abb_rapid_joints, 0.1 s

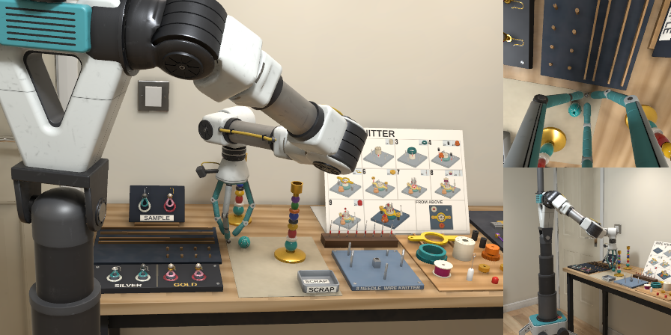R joints 43 45 -69 104 55 -84 59, 512 -222 34, 0 0 -100, 100 -8 0, 18, tips 0 -16 200, 13 8 199, -13 8 199. Torso joints 521. Base. Camera -911 -409 720, 94 9 -33, 12 -99 7
MoveAbsJ [42.8,44.5,-68.8,103.5,55.1,-84.0,59.1], vmax, fine, tool0;
g_MoveTo 18.0;
Set_thumb [0.0,-15.5,199.8];
Set_index [13.4,7.7,199.2];
Set_middle [-13.1,7.9,199.2];
Set_torso [521.2];
Set_base [0.0,0.0,0.0];

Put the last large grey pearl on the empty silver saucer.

MoveAbsJ [42.6,44.2,-69.0,102.8,54.7,-83.5,58.9], vmax, fine, tool0;
g_MoveTo 18.3;
Set_thumb [0.0,-15.7,199.8];
Set_index [13.5,7.8,199.1];
Set_middle [-13.3,7.6,199.0];
Set_base [-0.2,0.0,0.0];
